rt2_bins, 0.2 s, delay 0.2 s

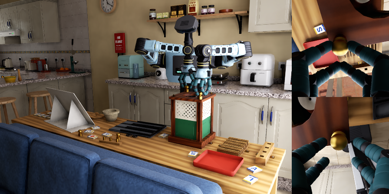R 327 64 301, 0 0 -100, -34 -94 0, 39, tips 19 -28 131, 19 27 131, -19 27 131, -19 -27 131. L 546 191 301, 0 0 -100, -90 44 0, 19, tips 19 17 130, 19 -18 130, -19 -5 126, -19 5 126. Base. Camera 1861 415 556, -90 -38 -20, -38 92 -2

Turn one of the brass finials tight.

0 131 123 128 128 128 210 167 128 128 128 128 128 128 128 128 128 128 128 128 130 127 128 128 128 95 246 128 128 128 128 128 128 128 128 128 128 128 128 128 128 128
